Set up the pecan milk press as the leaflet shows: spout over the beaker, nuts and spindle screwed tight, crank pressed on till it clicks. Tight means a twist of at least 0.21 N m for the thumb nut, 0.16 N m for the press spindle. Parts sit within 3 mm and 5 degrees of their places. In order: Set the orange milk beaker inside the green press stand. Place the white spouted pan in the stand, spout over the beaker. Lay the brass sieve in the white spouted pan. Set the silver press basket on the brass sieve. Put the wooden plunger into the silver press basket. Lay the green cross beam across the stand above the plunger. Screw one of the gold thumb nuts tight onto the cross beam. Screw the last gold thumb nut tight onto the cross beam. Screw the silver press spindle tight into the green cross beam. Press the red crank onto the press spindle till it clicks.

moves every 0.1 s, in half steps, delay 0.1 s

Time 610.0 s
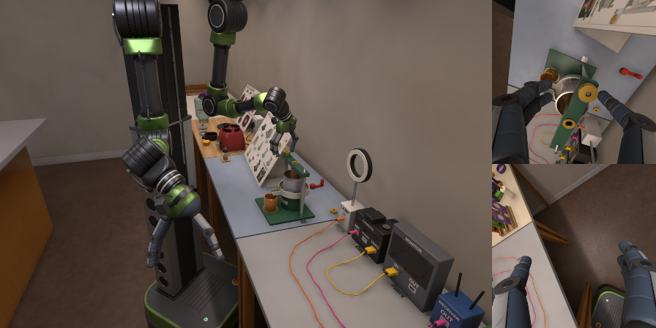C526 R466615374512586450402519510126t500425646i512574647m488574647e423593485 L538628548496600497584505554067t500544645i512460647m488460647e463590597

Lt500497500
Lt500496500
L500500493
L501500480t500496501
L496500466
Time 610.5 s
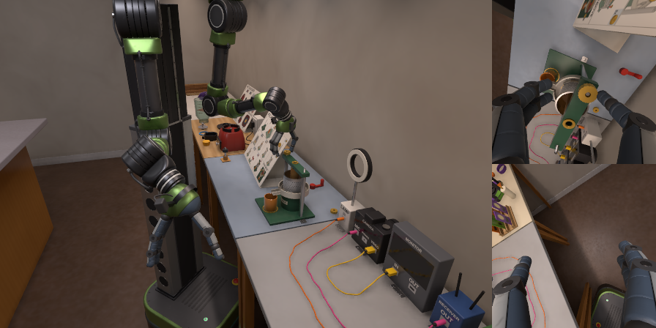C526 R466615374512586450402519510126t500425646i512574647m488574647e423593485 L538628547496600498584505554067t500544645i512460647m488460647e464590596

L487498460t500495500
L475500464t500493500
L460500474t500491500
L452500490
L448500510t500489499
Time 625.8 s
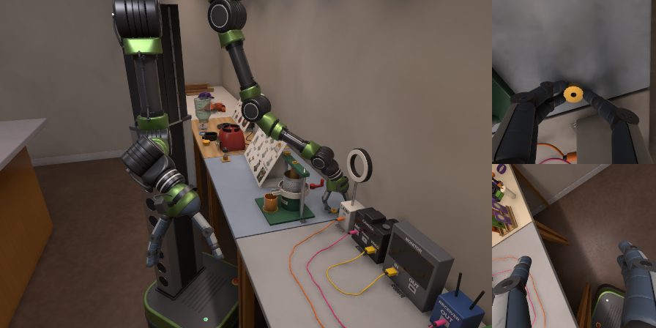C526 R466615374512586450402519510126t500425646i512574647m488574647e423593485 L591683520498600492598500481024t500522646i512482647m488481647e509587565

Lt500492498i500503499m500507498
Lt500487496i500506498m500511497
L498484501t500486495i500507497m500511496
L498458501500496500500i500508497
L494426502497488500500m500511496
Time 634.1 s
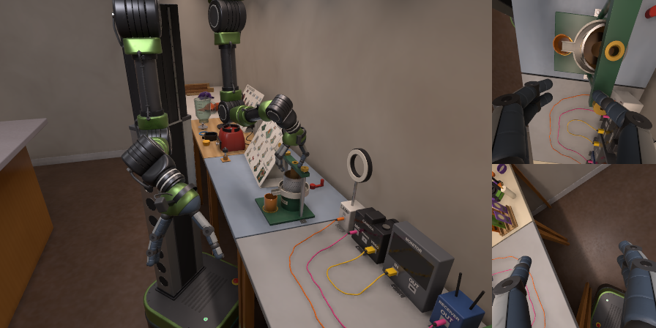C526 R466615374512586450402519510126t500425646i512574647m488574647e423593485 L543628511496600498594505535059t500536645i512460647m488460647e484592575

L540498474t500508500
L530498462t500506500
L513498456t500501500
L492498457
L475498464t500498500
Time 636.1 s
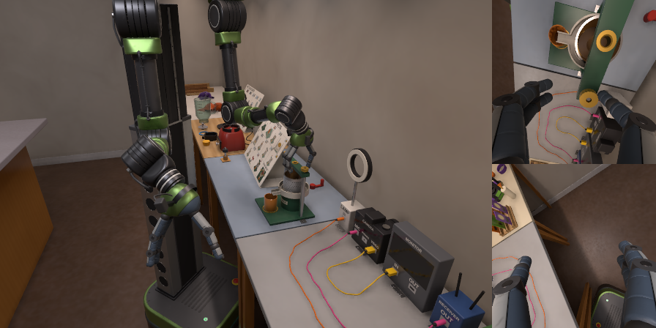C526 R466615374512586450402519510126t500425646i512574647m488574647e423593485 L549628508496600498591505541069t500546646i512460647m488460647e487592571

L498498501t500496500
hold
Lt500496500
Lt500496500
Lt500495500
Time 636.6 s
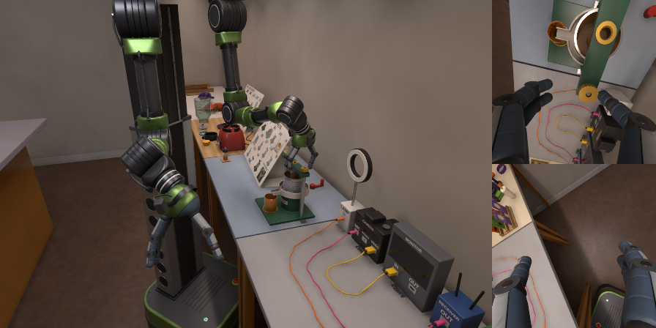C526 R466615374512586450402519510126t500425646i512574647m488574647e423593485 L549628508496600498591505540067t500544645i512460647m488460647e487592571

L498498494
L498498480
L491498467t500495500
L481498462
L467500467
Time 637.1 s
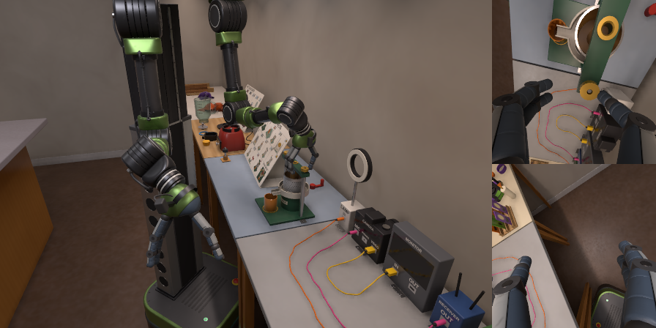C526 R466615374512586450402519510126t500425646i512574647m488574647e423593485 L549628504496600498591504540068t500545646i512460647m488460647e489591568

L455500480t500492500
L450500498t500491499
L451500517t500491499
L461500535
L478498545t500498500
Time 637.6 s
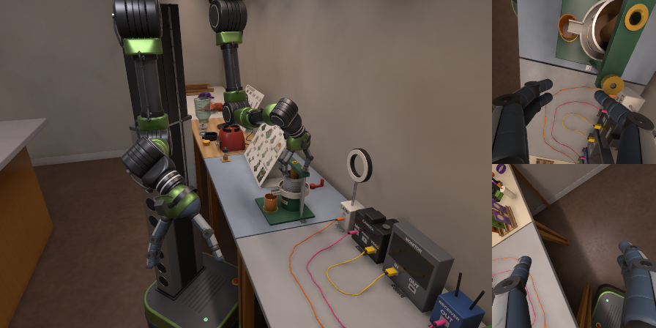C526 R465615374512586451402519510126t500425646i512574647m488574647e423593485 L541628502496600498592504540060t500537645i512460647m488460647e486592570

L498498546t500503501
L516500540t500505501
L529500531t500504500
L538500520t500506500
L545500505t500509500
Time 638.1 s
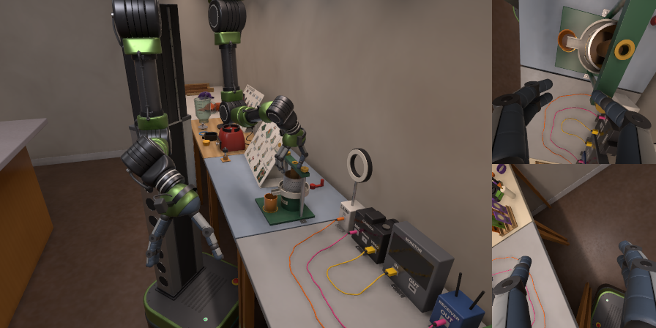C526 R465615374512586450402519510126t500425646i512574647m488574647e423593485 L542628510495600498591505541057t500534645i512460647m488460647e484592575

L545498488t500511501
L541498471t500512501
L525498456t500507500
L504500453
L483498458t500500499
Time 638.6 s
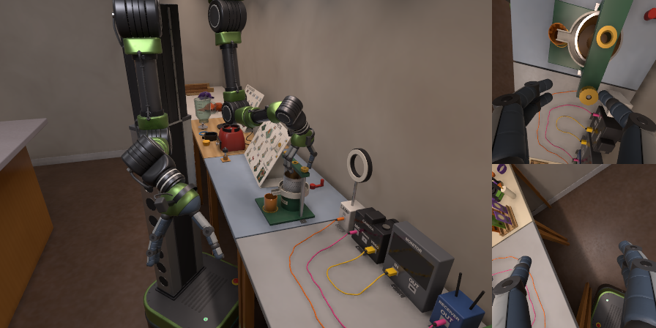C526 R466615374512586450402519510126t500425646i512574647m488574647e423593485 L549628506495600498591505541070t500547646i512460647m488460647e488591569

L468498471t500496500
L458498485t500494500
L457498501t500492501
L457500518t500490500
L464500535t500492500
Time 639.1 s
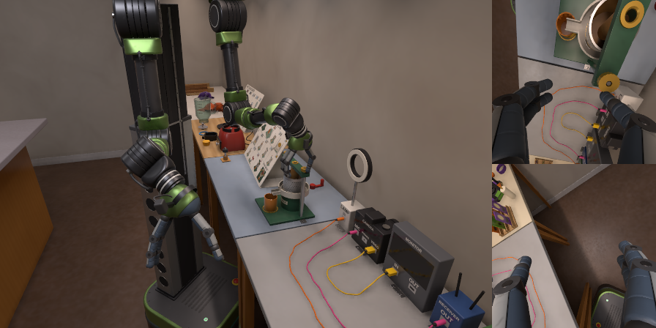C526 R466615374512586450402519510126t500425646i512574647m488574647e423593485 L544628500496600498592504539067t500544646i512460647m488460647e487591568

L474502550t500495500
L494500551t500499500
L514500544t500502500
L530500533t500503500
L540500519t500505500
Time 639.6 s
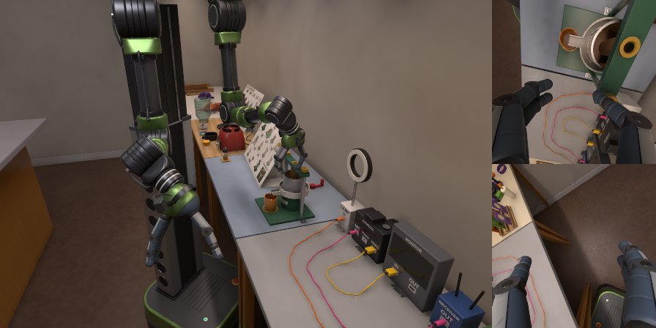C526 R465615374512586450402519510126t500425646i512574647m488574647e423593485 L541628509496600498591505540058t500536645i512460647m488460647e484592575

L544500503t500507501
L544498486t500509501
L538498471t500510501
L525498456t500505500
L504498453t500501499
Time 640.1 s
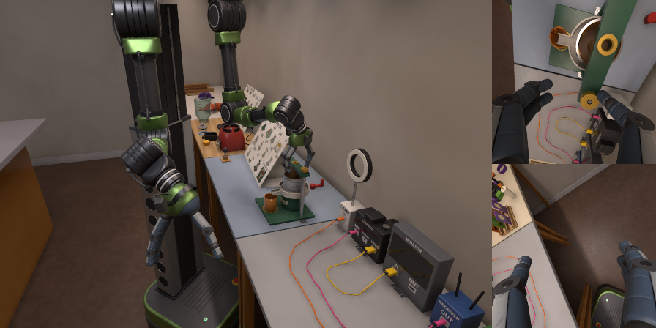C526 R466615375512586450402519510126t500425646i512574647m488574647e423593485 L548628508496600498591505541068t500545646i512460647m488460647e488592570

L483498458t500499499
L468498471t500497500
L458498485t500496500
L454498501t500494500
L454500518t500492500
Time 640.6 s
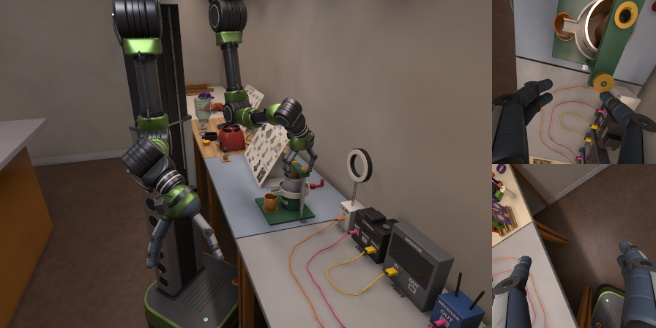C526 R466615374512586450402519510126t500425646i512574647m488574647e423593485 L545628500496600498592504539070t500547645i512460647m488460647e488591568

L462502536t500492500
L476502549t500495500
L496500549t500499500
L514500544
L529500534t500502500
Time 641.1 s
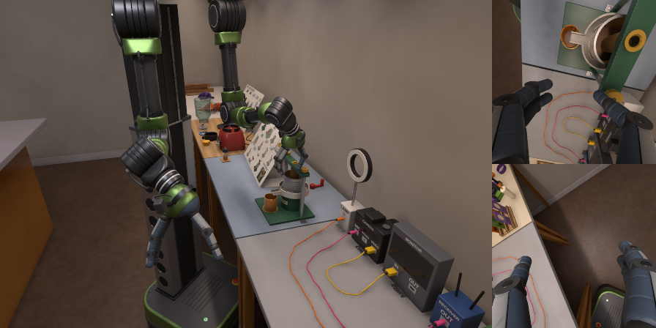C526 R465615374512586450402519510126t500425646i512574647m488574647e423593485 L540628508496600498591505540059t500536645i512460647m488460647e484592574

L539500521t500504500
L545500505t500507501
L545498488t500510501
L539498480t500511501
L526500477t500507500
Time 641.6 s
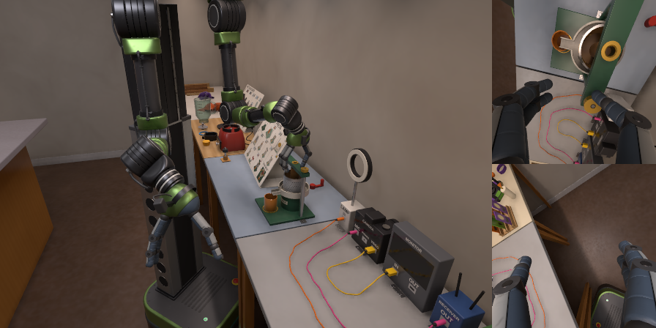C526 R465615375512586450402519510126t500425646i512574647m488574647e423593485 L547628510496600498591505541065t500542646i512460647m488460647e486592572

hold
Lt500499500
Lt500497500
Lt500496500
Lt500496500
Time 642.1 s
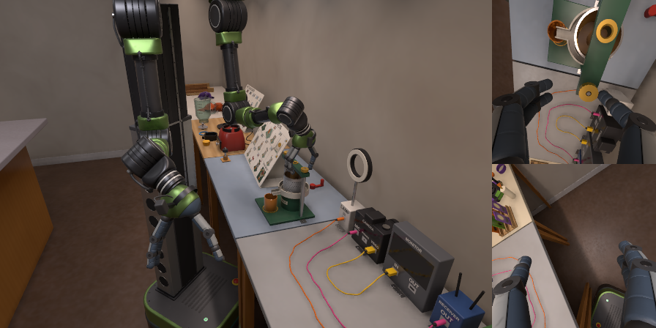C526 R466615374512586450402519510126t500425646i512574647m488574647e423593485 L549628507496600498591505540068t500545646i512460647m488460647e487592571

Lt500495500
L500500493
L500500478t500495500
L491498467
L481498462
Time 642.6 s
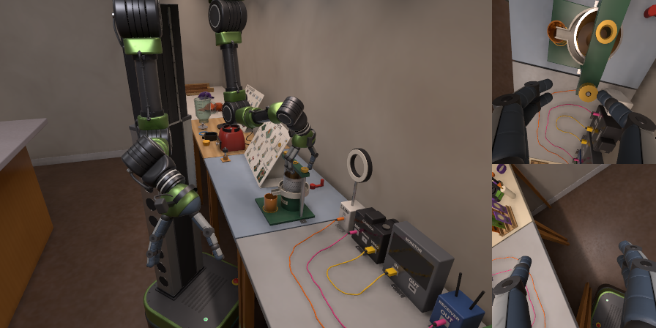C526 R466615374512586450402519510126t500425646i512574647m488574647e423593485 L550628506496600498591504540067t500544646i512460647m488460647e488591569

L466498465t500494500
L453500474t500492499
L444500490t500490499
L443500513t500491499
L455498534t500497500
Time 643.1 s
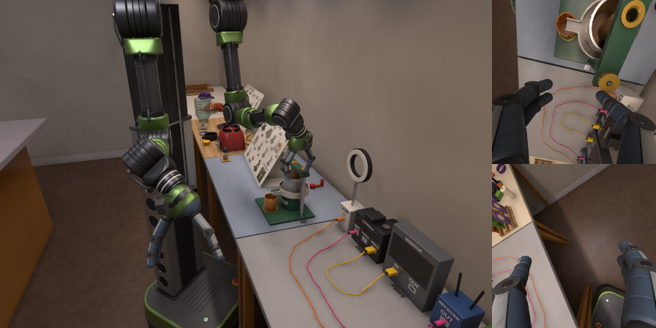C526 R465615374512586450402519510126t500425646i512574647m488574647e423593485 L541628501496600498592504540060t500537645i512460647m488460647e487591569

L474500550t500503501
L497500556t500505501
L518500553
L535500539t500502500
L547498518
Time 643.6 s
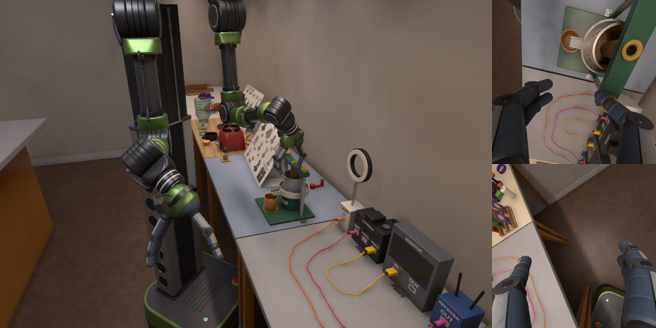C526 R466615374512586450402519510126t500425646i512574647m488574647e423593485 L540628509496600498591505540064t500541646i512460647m488460647e483592576

L548498498
L543498482
L534498469
L520498459
L502498454
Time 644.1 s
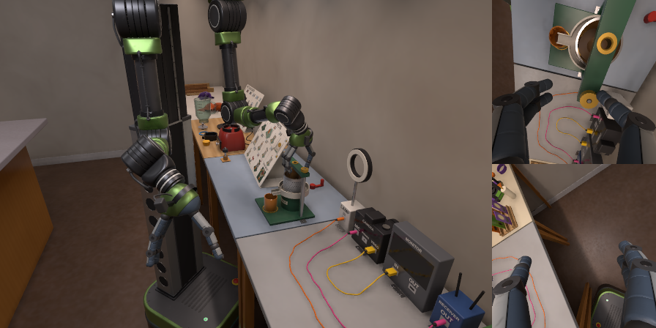C526 R466615374512586450402519510126t500425646i512574647m488574647e423593485 L549628509496600498591505541067t500544646i512460647m488460647e488592570

L483498455
L465498464t500496500
L453500474t500494500
L444500490
L442500511t500489500
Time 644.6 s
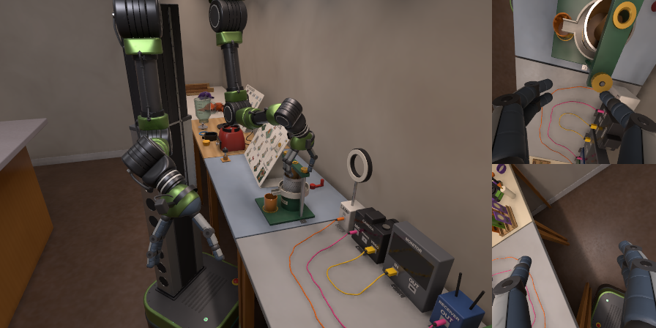C526 R466615374512586450402519510126t500425646i512574647m488574647e423593485 L545628500496600498592504540069t500547646i512460647m488460647e488591567

L452502533t500492499
L471500549t500497500
L496500557t500502500
L519500555t500504500
L535500539
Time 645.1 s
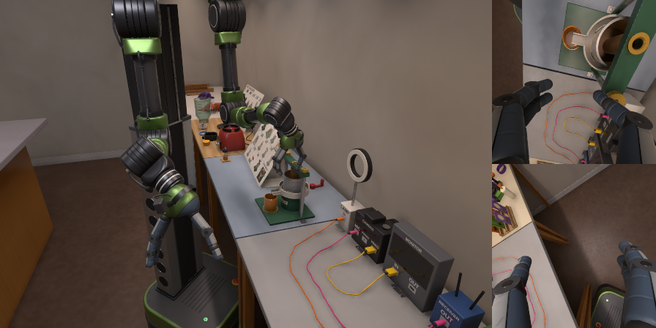C526 R465615374512586450402519510126t500425646i512574647m488574647e423593485 L539628508496600498591505540062t500539645i512460647m488460647e483592575

L547498518
L547498497
L543498482
L536498468
L522498458
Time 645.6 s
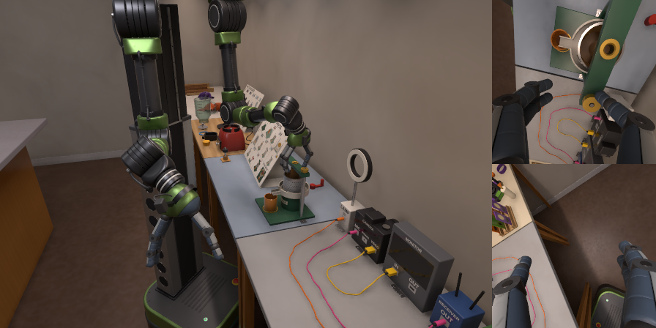C526 R465615374512586450402519510126t500425646i512574647m488574647e423593485 L547628510495600499591505541065t500542645i512460647m488460647e487592572

L502500454
L483500455
L474498467t500496501
hold
Lt500494501
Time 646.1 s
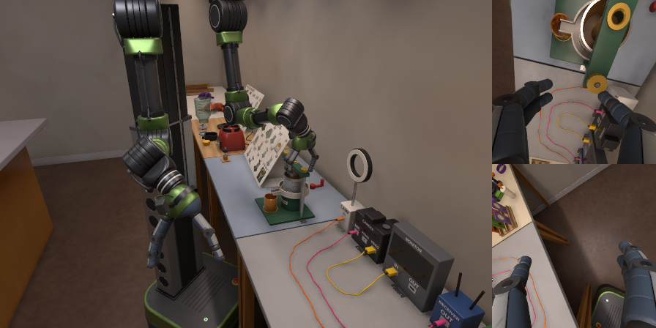C526 R466615374512586450402519510126t500425646i512574647m488574647e423593485 L548628502496600498591504540068t500545646i512460647m488460647e489591567

Lt500493500
L494500502t500491500
Lt500490500
L493500500t500495500i500504500m500504500
L497500492i500505500m500505500
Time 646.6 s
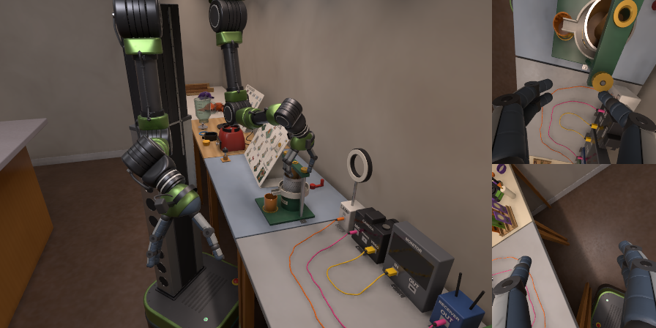C526 R466615374512586450402519510126t500425646i512574647m488574647e423593485 L547628501496600498592504540066t500544646i512461647m488460647e489591567

L505500489500496500500t500496499i500505500m500505500
L529498504500484500500t500496500i500505500m500505500
L549500529500470500500t500495500i500505500m500505500
L548500554502460496500t500495500i500505500m500505500
L529502565504456492500t500495500i500505500m500506500
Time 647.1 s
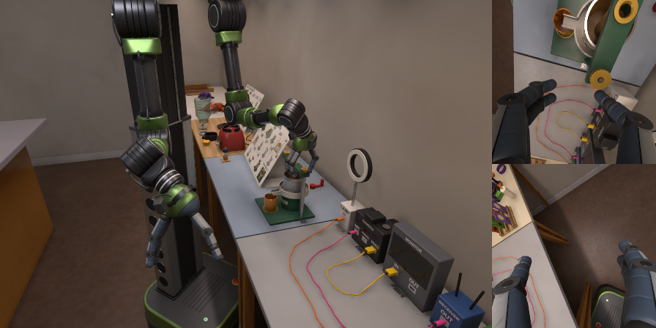C526 R465615374512586450402519510126t500425646i512574647m488574647e423593485 L552628502496600498587504549054t500538646i512468647m488467647e491590565

L509502555506460491500t500495500i500506500m500506500
L499500533504466495500t500495500i500506500m500506500
L498498514502476496500t500494500i500506500m500506500
Lt500494500i500506500m500506500
Lt500494500i500506500m500506500
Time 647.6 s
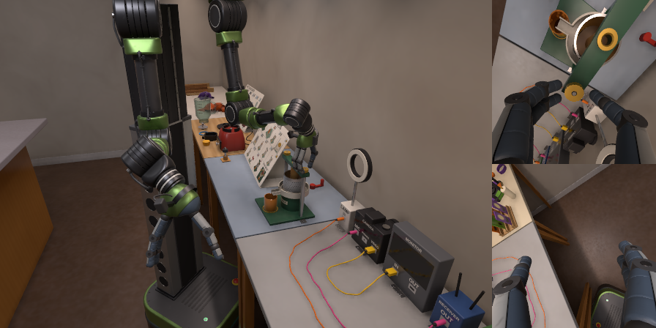C526 R465615374512586450402519510126t500425646i512574647m488574647e423593485 L554628510501600500573500568038t500530646i512476647m488476647e491591566

Lt500494500i500506500m500506500
Lt500494500i500506500m500506500
Lt500494500i500506500m500506500
Lt500494499i500501499m500502499
Lt500492497i500507497m500507497
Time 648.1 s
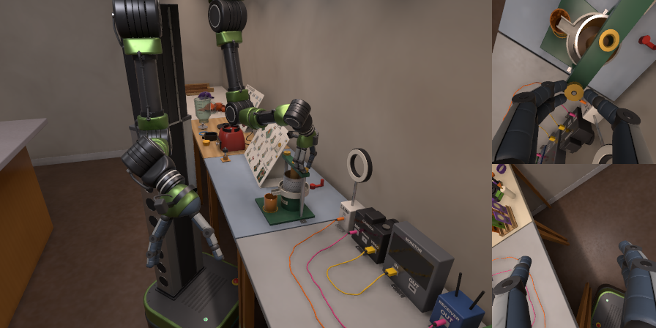C526 R466615374512586450402519510126t500425646i512574647m488574647e423593485 L554628510501600500572499569023t500522646i512482647m488483647e491591566

Lt500476489i500519492m500519492
Lt500464479i500530485m500530485
Lt500462476i500533483m500533483
L498500501498508501500t500465478i500533482m500533482
L498504504500546503500i500531484m500530484
L498504504501590502500t500468480
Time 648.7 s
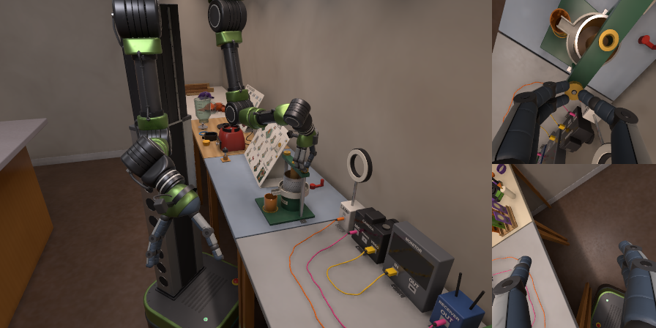C526 R465615374512586450402519510126t500425646i512574647m488574647e423593485 L554628510501600500573499568012t500515642i512485645m488486646e491591567

L498504504500624500500
L498504504500640500500
L498504504500646500500
L500504503499640498500
L500504503498604497500
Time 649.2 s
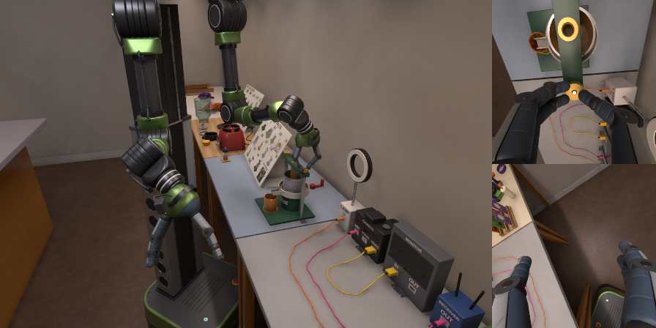C526 R465615374512586450402519510126t500425646i512574647m488574647e423593485 L554628510499600500600501490012t500515642i512485646m488487646e483592577

L500506507
hold
hold
hold
hold
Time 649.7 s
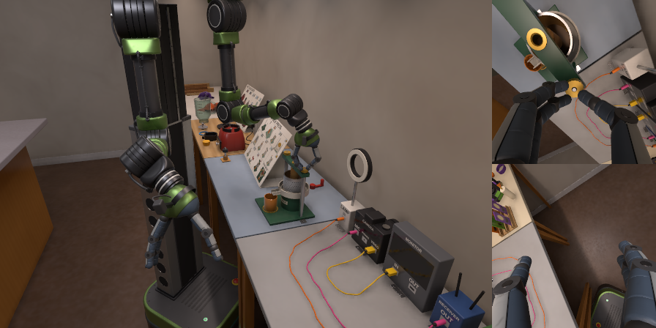C526 R465615374512586450402519510126t500425646i512574647m488574647e423593485 L554628509500600499591499458011t500514642i512484646m488490646e482593579

L502506510t500473484i500528486m500522486
L502504510502506499500t500490495i500510495m500505495
L502502510t500513503i500489500m500483500
L501496512t500522504i500481501m500476501
L494482516t500526504i500479502m500473502
L485468520i500487501m500485501
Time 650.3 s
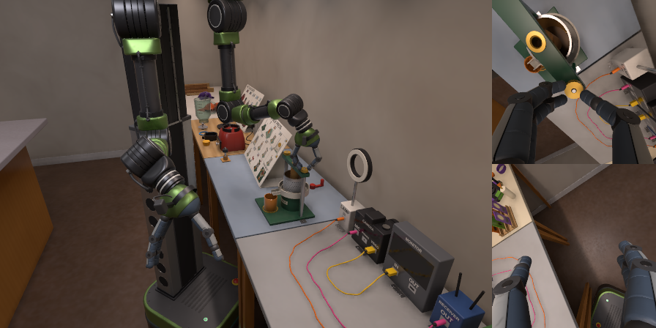C526 R466615374512586450402519510126t500425646i512574647m488574647e423593485 L554628510501600500590499456039t500528645i512472646m488473646e481593580

L467464533t500505500i500496500m500495500
L452470546498500501500t500499500
L438482558m500501500
L435492560
L438500558501500502500
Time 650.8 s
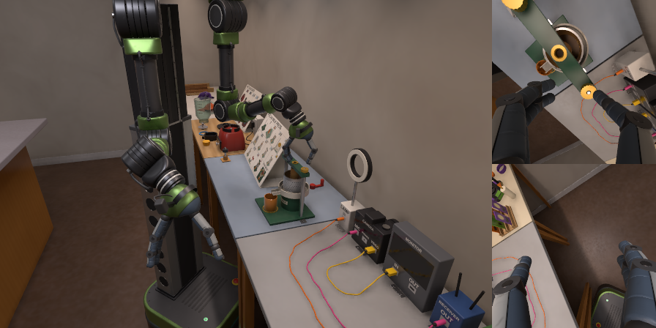C526 R466615374512586450402519510126t500425646i512574647m488574647e423593485 L546622518501600499590499456056t500537646i512464647m488464647e474592589

L446504552
L464504535
L481502518502500499500
hold
hold
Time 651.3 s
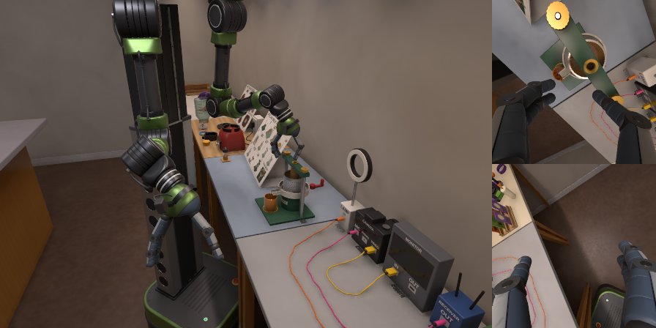C526 R466615374512586450402519510126t500425646i512574647m488574647e423593485 L538623525500600500590500456055t500537646i512464647m488465647e467591596

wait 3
L498500504
hold
L498500504
hold
hold
B497500500
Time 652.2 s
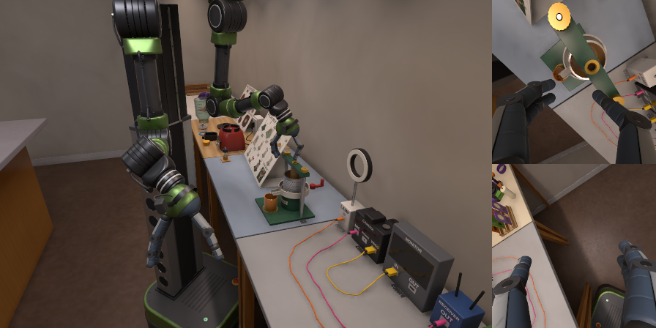C526 R466615374512586450402519510126t500425646i512574647m488574647e423593485 L538623525501600500590500456055t500537646i512464647m488465647e467591596

B488499500
B476497500
B464496500
B453495501
B444494501
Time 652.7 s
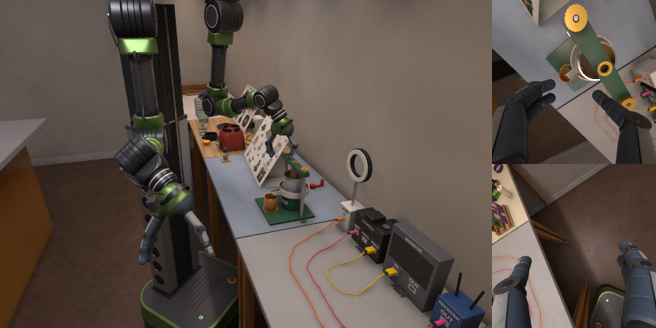C526 R456615379511586450402519510126t500425646i512574647m488574647e410593492 L528623530500600500590500456055t500537646i512464647m488465647e454590603

B438493501
B436492500
B436493501
B439493501
B444494501
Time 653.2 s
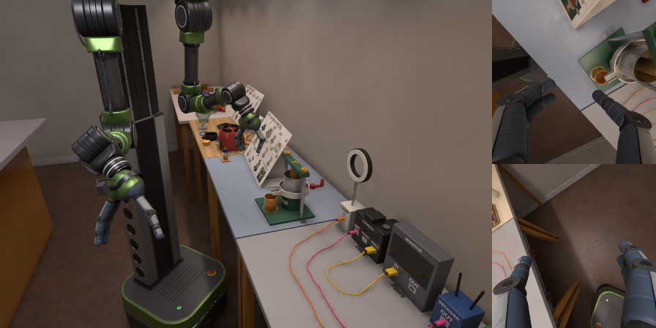C526 R425615393512586450402519509126t500425646i512574647m488574647e379593505 L496623545501600500590499456055t500537646i512464647m488465647e423591616

B452494500
B462496500
B473497500
B485499500
hold
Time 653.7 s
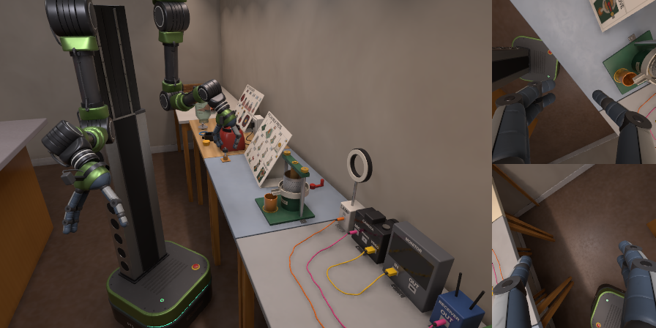C526 R404615403512586450402519509126t500425646i512574647m488574647e362593513 L476622554501600500590499456055t500537646i512464647m488465647e406591624

hold
hold
hold
hold
hold
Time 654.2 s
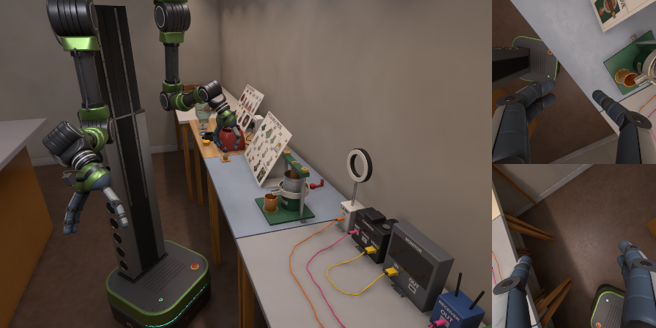C526 R406615402512586451402519509126t500425646i512574647m488574647e363593513 L477623554500600500590500456055t500537646i512464647m488465647e406591624

hold
hold
hold
L505490511499488506500
L507482524495474511500
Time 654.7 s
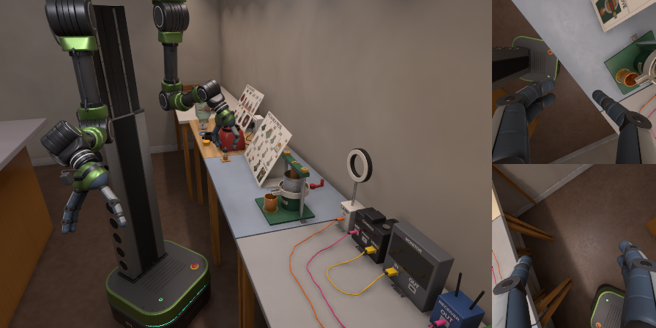C526 R405615402512586450402519509126t500425646i512574647m488574647e362593513 L477623554501600500590500457055t500537646i512464647m488465647e406591624

L510482535493462515500
L510492539491456516500
L511504541494454516500
L513510540494452516500
L513514540493452515500
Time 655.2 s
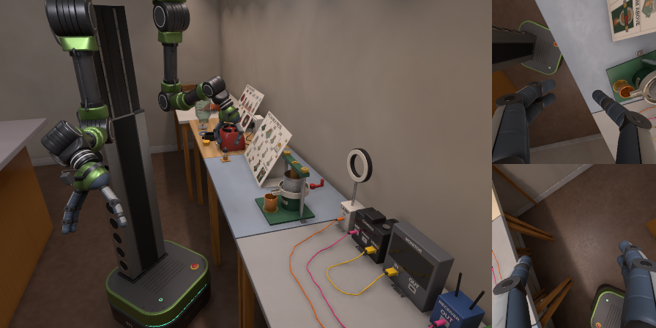C526 R405615402512586450402519509126t500425646i512574647m488574647e362593513 L479621561490599494599509485055t500537646i512464647m488465647e405591621

L513514540493452515500
L511516541493452515500
L511514541493452515500
L510516539492450513500
L510516539494450512500
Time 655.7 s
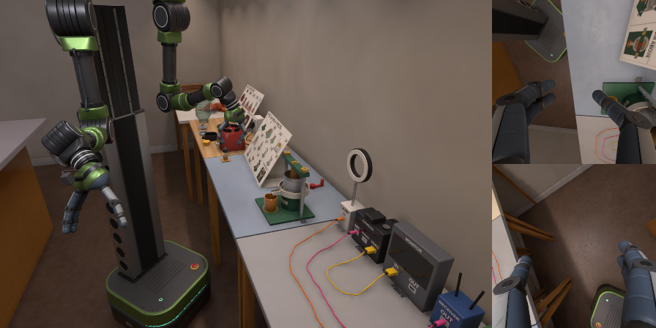C526 R405615402512586450402519509126t500425646i512574647m488574647e362593513 L481624568484597485597519515055t500537646i512464647m488465647e404591619

L510518539494452512500
L511518541495452511500
L511518541494452509500
L511518541494450509500
L511518541494450509500
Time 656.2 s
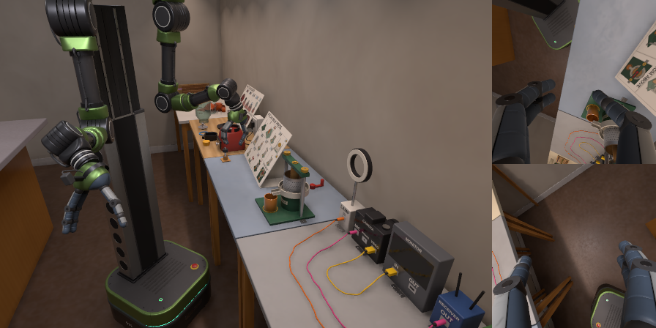C526 R405615402512586450402519509126t500425646i512574647m488574647e362593513 L484628576484595473583528549055t500537646i512464647m488465647e402591617

L509518540494450509500
L509518540494450509500
L509518540494450509500
L509518540494450509500
L509518540494450509500
